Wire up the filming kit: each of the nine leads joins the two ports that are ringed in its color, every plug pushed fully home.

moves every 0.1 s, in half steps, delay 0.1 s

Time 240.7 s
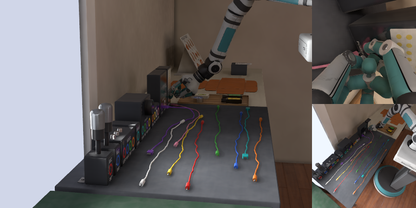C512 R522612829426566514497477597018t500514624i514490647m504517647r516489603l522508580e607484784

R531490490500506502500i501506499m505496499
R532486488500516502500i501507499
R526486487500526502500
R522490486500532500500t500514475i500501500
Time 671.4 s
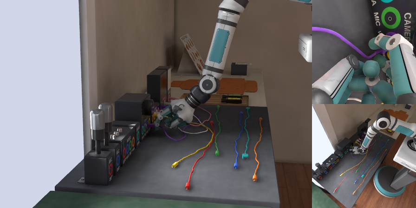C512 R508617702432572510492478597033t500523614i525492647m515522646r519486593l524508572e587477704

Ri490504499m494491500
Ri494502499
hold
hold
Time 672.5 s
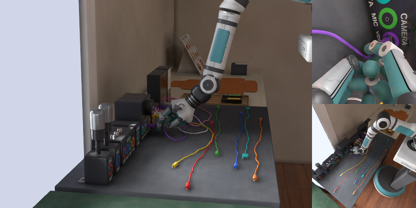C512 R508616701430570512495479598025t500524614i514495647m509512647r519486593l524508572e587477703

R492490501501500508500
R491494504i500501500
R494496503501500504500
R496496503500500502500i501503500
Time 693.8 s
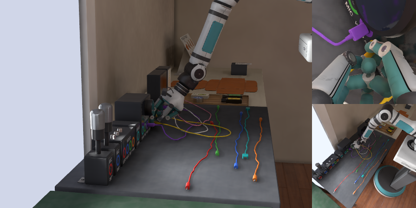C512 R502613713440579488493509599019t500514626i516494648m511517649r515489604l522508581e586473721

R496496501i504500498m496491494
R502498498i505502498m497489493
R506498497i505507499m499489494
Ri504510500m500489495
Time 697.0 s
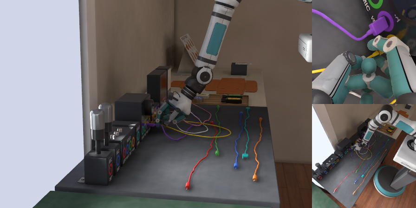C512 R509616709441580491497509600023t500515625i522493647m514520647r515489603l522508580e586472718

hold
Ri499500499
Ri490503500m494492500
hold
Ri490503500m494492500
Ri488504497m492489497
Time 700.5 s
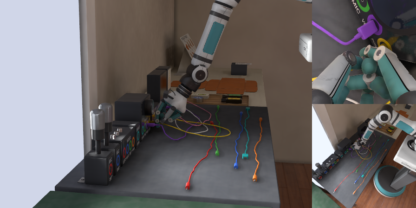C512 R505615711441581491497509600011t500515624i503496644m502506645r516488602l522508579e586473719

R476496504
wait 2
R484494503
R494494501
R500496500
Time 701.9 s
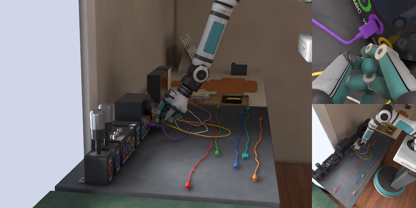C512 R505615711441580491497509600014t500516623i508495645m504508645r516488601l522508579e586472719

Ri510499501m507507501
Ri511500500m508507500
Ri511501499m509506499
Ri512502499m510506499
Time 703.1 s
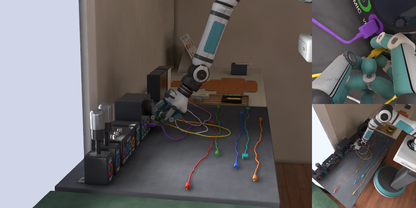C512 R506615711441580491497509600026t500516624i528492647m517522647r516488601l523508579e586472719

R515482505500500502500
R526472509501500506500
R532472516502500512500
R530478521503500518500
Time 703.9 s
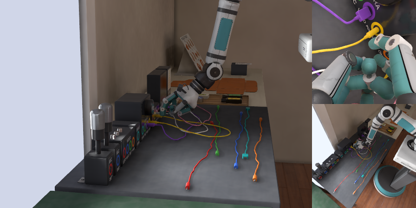C512 R513608716430571493496506600025t500516624i525492647m515522647r516488601l523508579e589466721

hold
Rt500510486r496495500
Rt500485516r493500513
Rt500482511
Rt500482509r493501512
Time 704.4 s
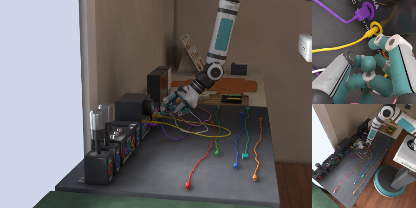C512 R513608716430571493496506600020t500509632i525492647m515522647r513488609l522507584e589466721

Rt500481507r496502510
Rt500481507r498502508
Rr498502507
Rt500493502r498502507
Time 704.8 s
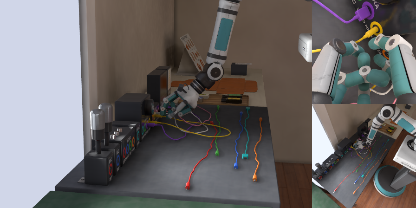C512 R513608716430571493496506600020t500485641i525492647m515522647r507490622l520507592e589466721

Rt500498501r498503507
Rt500499501r498503506
Rt500499502r499502504
Rt500498502
R504498501t500498502
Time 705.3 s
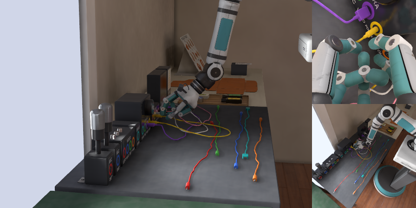C512 R513608716430571493496506600021t500480644i525492647m515522647r505493631l520507593e589466721

R509498502500506500500t500497502
R515496503502512502500t500497502
R525494505504520501500
R534494508506526499500
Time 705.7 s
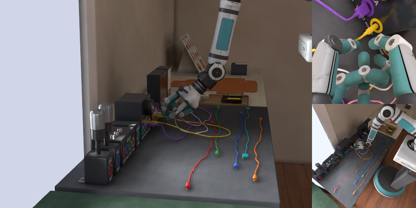C512 R515607716429570498502505600023t500477646i525492647m515522647r505494632l520507593e589466720

R540494509506532497500
R541494513506534497500
R541492513508536499500
R543494512507536497500
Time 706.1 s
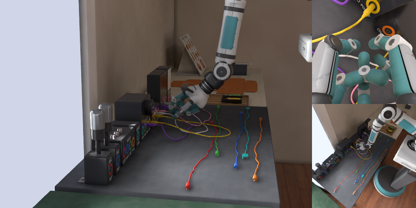C512 R524606719432571517525500597023t500476647i525492647m515522647r505494632l520507593e591463713

R543494510507536497500
R541496513507536497500
R541496513505536495500
R539498513505536495500
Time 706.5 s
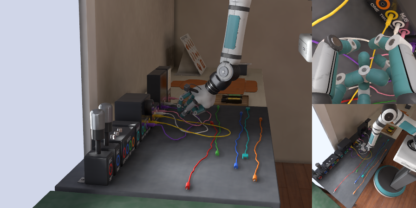C512 R534606722443572540553494585023t500476647i525492647m515522647r505494632l520507593e593462704

R539498513505536495500
R539498515505536495500
R539498515505536493500
R539500515505538493500
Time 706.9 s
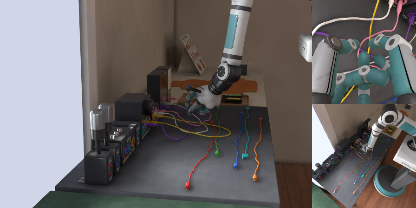C512 R541605725457572554571490570023t500476647i525492647m515522647r505494632l520507593e594462700

R539502515503536493500
R540502517503536493500
R540502517503536493500
R538502515503536493500
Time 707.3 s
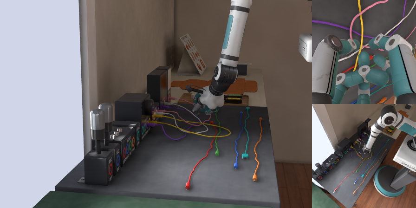C512 R551606729479572566588483545023t500476647i525492647m515522647r505494632l520507593e594464698

R536502516503534493500
R532502516501530494500
R527502513501524496500
R518500509500516498500
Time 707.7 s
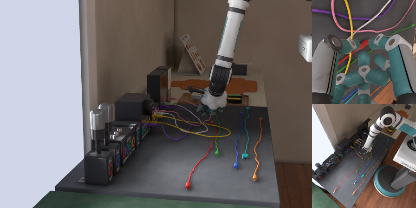C512 R557607732496572569594479527023t500476647i525492647m515522647r505494632l520507593e593465699

R509500504500508498500
hold
R502498502
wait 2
R503498504
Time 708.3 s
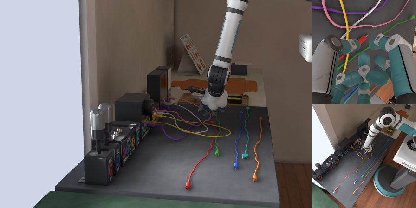C512 R559607732501572569595478521023t500476647i525492647m515522647r505494632l520507593e592466699

R501498506 B500501500
R501498506 B500503500
R501498508 B499504500
R502498510 B499504500
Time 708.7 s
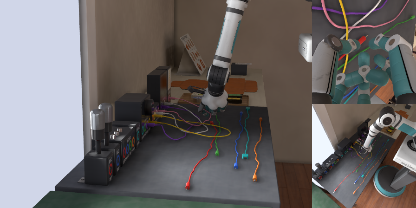C512 R559607732501572569595478521023t500476647i525492647m515522647r505494632l520507593e592466699

R503498514 B499505500
R503498516 B499506500
R503498516 B499507500
R503498516 B499508500
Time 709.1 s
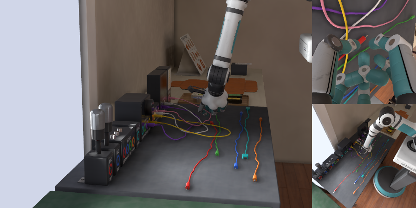C512 R559607733501572569595478521023t500476647i525492647m515522647r505494632l520507593e592466699

R501498518 B498509500
R502498522 B498510500
R503498524 B498511500
R503498524 B498512500
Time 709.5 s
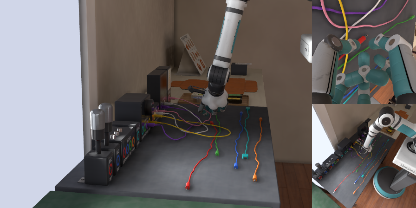C512 R559607733501572569595478521023t500476647i525492647m515522647r505494632l520507593e591465697

R503498526 B498512500
R503498528 B498513500
R502500530 B498513500
R502500530 B497514500
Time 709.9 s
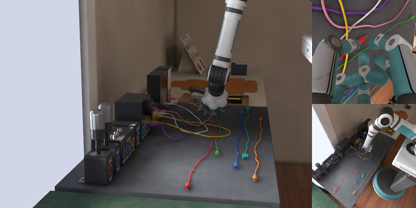C512 R559607733501572569595478521023t500476647i525492647m515522647r505494632l520507593e590465696

R504498530 B497514500
R504496530 B497515500
R502498532 B497516500
R500500535 B497516500
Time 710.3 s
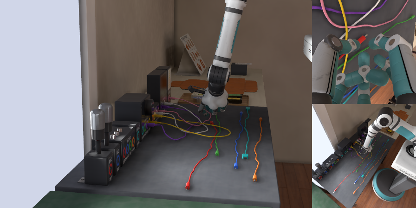C512 R559607733501572569595478521023t500476647i525492647m515522647r505494632l520507593e590465694

R502500534 B498516500
R502498534 B498516500
R503498536 B497517500
R503498536 B496517500
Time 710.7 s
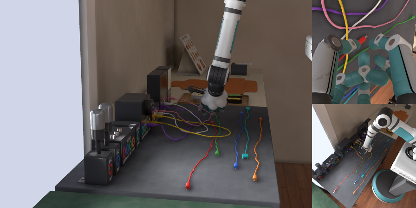C512 R559607733501572569595478521023t500476647i525492647m515522647r505494632l520507593e589465691

R505498536 B497517500
R503498536 B497517500
R503498536 B497517500
R502498534 B497517500
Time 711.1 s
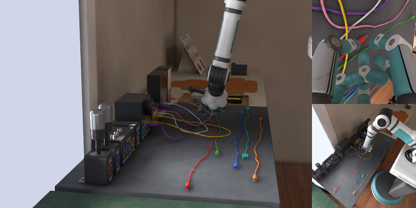C512 R559607733501572569595478521023t500476647i525492647m515522647r505494632l520507593e589465689

R502498534 B497517500
R503498536 B497517500
R502498534 B497516500
R502498534 B497516501
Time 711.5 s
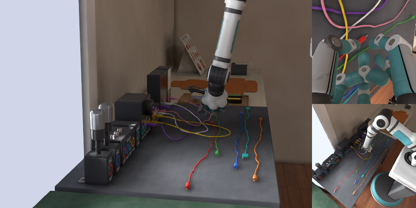C512 R559607733501572569595478521023t500476647i525492647m515522647r505494632l520507593e589465688

R502498534 B497516501
R502498532 B497516500
R502500530 B498515500
R504500532 B498514500
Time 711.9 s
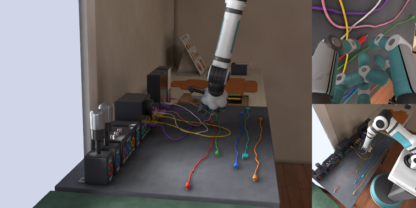C512 R559607732501572569595478521023t500476647i525492647m515522647r505494632l520507593e589465685

R502498530 B498513500
R503498528 B497513500
R503498526 B497513500
R502498524 B498512500
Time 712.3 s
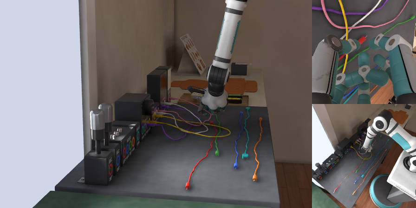C512 R559607733501572569595478522023t500476647i525492647m515522647r505494632l520507593e590465684

R501498524 B498511500
R500500522 B498511500
R504498522 B498510500
R503498518 B499509500
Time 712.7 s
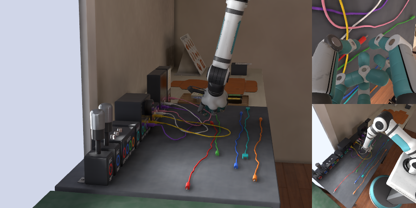C512 R559607732501572569595478522023t500476647i525492647m515522647r505494632l520507593e590465682

R503498518 B499508500
R503500516 B499507500
R503498514 B499506500
R502498512 B499505500
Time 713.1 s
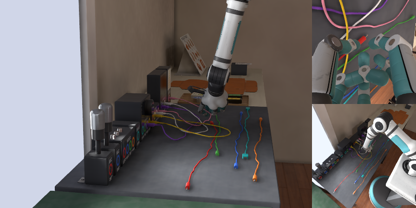C512 R559607732501572569595478522023t500476647i525492647m515522647r505494632l520507593e591465681

R502498510 B499504500
R501498506 B499503500
R501498504 B500502500
R503498504
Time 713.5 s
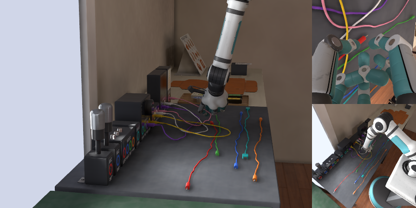C512 R559607732501572569595478522023t500476647i525492647m515522647r505494632l520507593e591465680

R503500504
hold
hold
hold
Rt500516499r505494489
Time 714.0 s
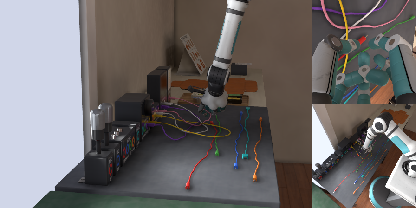C512 R559607733501572569595478522023t500476647i525492647m515522647r505494632l520507593e591466680

Rt500526489r508490484
Rt500533477r507491485
Rt500532468r504494487
Rt500527469r501494488
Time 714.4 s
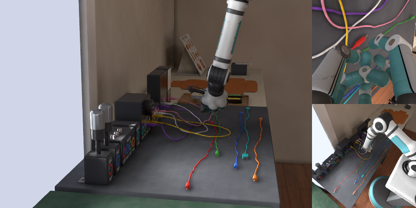C512 R559607733501572569595478522016t500503634i525492647m515522647r514488617l521507590e591466680

Rt500523472r499494489
Rt500522468r499493488
Rt500519471r499493487
Rt500518474r499493487
Rt500518474r498493486
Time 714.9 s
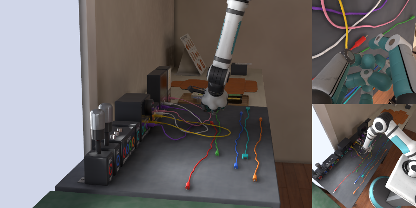C512 R559607733501572569595478522020t500510629i525492647m515522647r514490611l521508586e591466680

hold
Rt500518473r499492486
R502502502t500517472r499492485
R504514511500496500500t500517471
R506528521500492500500r498492485
R507540525498492500500t500517474r498492485
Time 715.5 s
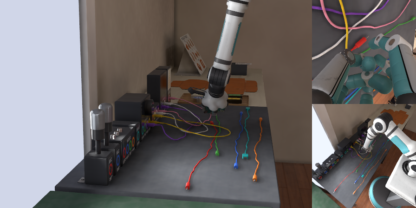C512 R559609734500572569595478523020t500511627i525492647m515522647r514491608l521508584e591467681

R509544525498490500500t500517475
R508540519
R504534511500496502500t500517474
R503528506t500517473
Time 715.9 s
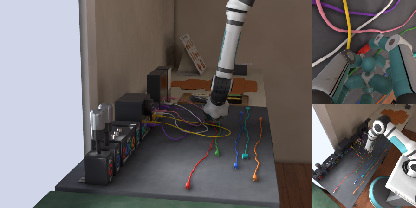C512 R560619739495572569593479529021t500512628i525492647m515522647r514491607l521508583e589476687

R502524502t500516472
R500512500
R502504500t500516475
Rr498493487
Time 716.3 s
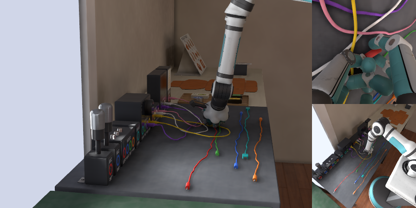C512 R560623739495572569593479529021t500512626i525492647m515522647r514490606l522508582e588479687

hold
hold
Rt500516474
Rt500516473
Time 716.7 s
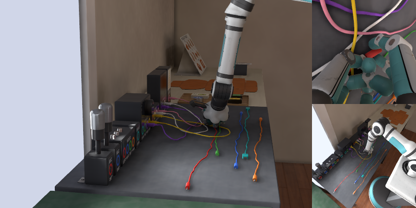C512 R560623739495572569593479529021t500512627i525492647m515522647r514491606l522508582e588479687

hold
Rt500516476
Ri490503500m494492500
hold
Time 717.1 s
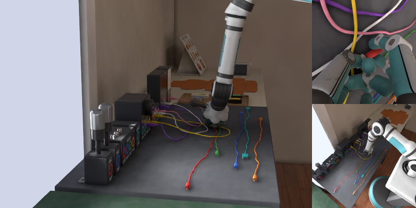C512 R560623739495572569593479529020t500513627i524492647m514520647r514491606l522508582e588479687

Rt500515475m495493500
Rt500515474i489504497m494491498
Rt500515473i485506494m492487496
Ri482507491m491486494
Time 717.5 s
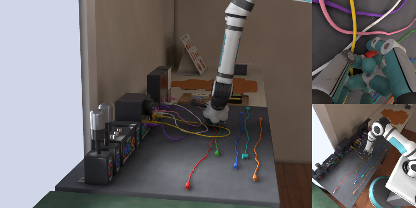C512 R560622739495572569593479529017t500512626i519493649m511517649r514490605l522508582e588479687

Rt500516476i481508489m490483491
Ri482509489m491482489
Ri484509489m493482490
hold
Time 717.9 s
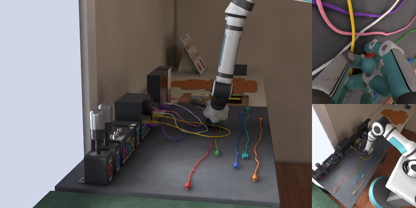C512 R560622740495571570593479529016t500513627i515494647m509516649r514491605l522508582e588478687

hold
Rt500515473i502502499m501495496
Ri503503500m503494497
Rt500515476i503504500m504493496
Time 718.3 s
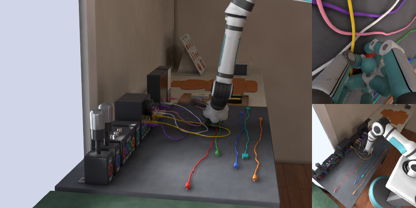C512 R560622739495572570593479529018t500513626i517494647m511517648r514490605l522508581e588479687

R507492507i500504500m501488494
R514474520496504499500i496504499m498485492
R529460533496510501500i493506498m495483492
R546456538496514501500t500517473i489509496m495484494
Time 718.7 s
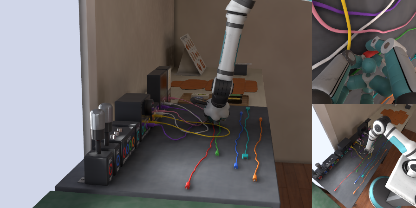C512 R563618743497573568594479526015t500513627i519491649m510512645r514490605l522508581e591474690

R567462522494516499500t500517470i486513493m496487497
R583470497492518500500t500516473i485518490m499490499
R590476469492518500500t500515476i486520488m504493500
R588480449492516500500i489520490m510494501
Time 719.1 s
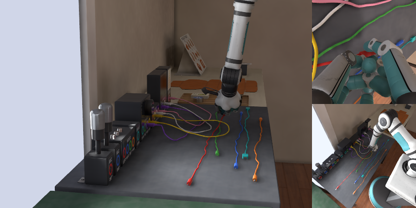C512 R577612744504576565597480517013t500513626i515492648m504512647r515490605l522508581e595466693

R579484432490510502500
R567486422490506502500
R555488412492504500500
R543490404494502499500
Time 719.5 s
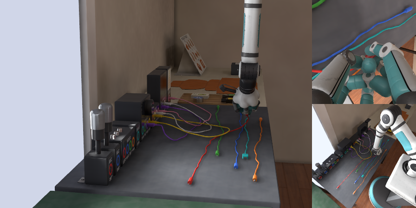C512 R593608729508580559598482511019t500513627i513498646m509520651r515491605l522508581e598457689

R532490400494498499500
R522490398492494500500
R509490397492490501500
R499490396494486501500t500514477i516490509
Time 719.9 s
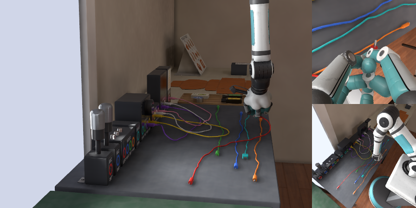C512 R599606704505583555597483516023t500514626i502504639m522514652r515490605l522508581e596452669

R489490398494482499500t500514476i516485510m494492496
R479490400494480499500t500514475i517481511m495494496
R467490402494478499500t500515474i520487509m497494496
R460486406494474501500i519496505m500496497
